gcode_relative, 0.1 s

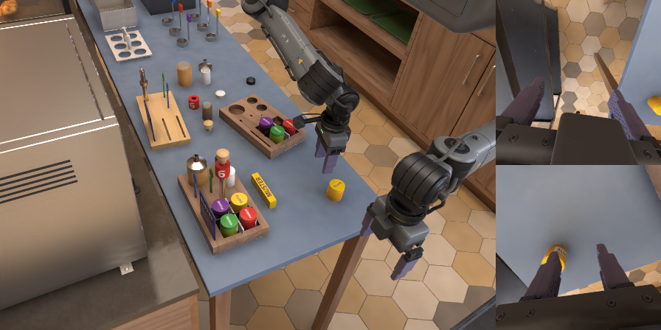R 177 -33 90, 0 1 -100, -19 -98 -1, 52. L 254 298 179, 0 0 -100, 0 -100 0, 94. Base. Camera 698 592 851, -30 -64 -71, -92 38 5

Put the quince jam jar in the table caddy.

T1 G91 G1 X-4.1 Y14.7 Z-4.0 A-0.2 B-0.1 C-5.6 S51.6
